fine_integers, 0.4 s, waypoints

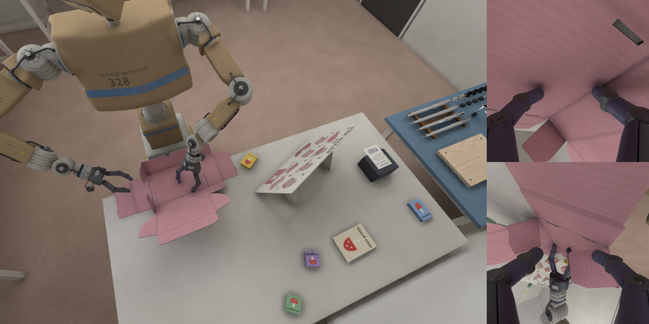R 359 -190 65, 36 74 -57, -90 10 -43, 60, tips 0 -39 146, 0 38 146. L 431 39 18, 32 -44 -84, 81 59 0, 60, tips 0 38 146, 0 -38 146. Base. Camera 918 98 1023, -44 20 -88, 37 93 2
35926,-18984,6528,-16301,14721,3194,6024,0,-3907,14642,0,3776,14646,43053,3872,1842,11849,23300,-3475,5962,0,3830,14618,0,-3793,14632,0,0,0

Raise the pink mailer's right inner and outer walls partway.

33609,-23213,4565,-11046,18073,2898,6016,0,-3904,14642,0,3809,14725,42771,4041,990,11968,23362,-3415,6798,0,3910,14629,0,-4477,14736,8,-1,0
